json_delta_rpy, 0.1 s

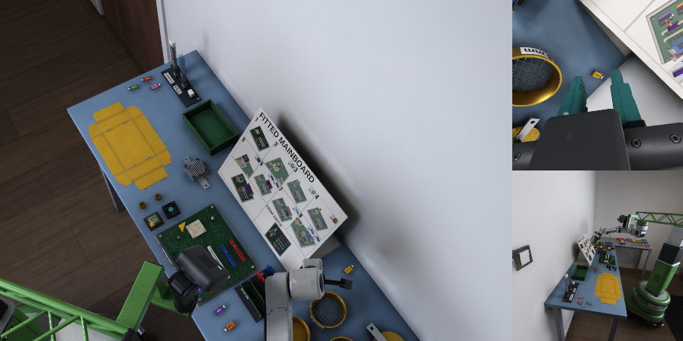R 715 461 929, 12 49 -87, -39 83 41, 31. Base. Camera 638 -97 2425, -11 47 -88, 94 33 6

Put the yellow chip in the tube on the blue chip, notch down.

{"arm": {"position": {"x": 7.9, "y": 5.7, "z": -4.6}, "rotation": {"roll": -0.7, "pitch": -2.9, "yaw": 2.8}}}
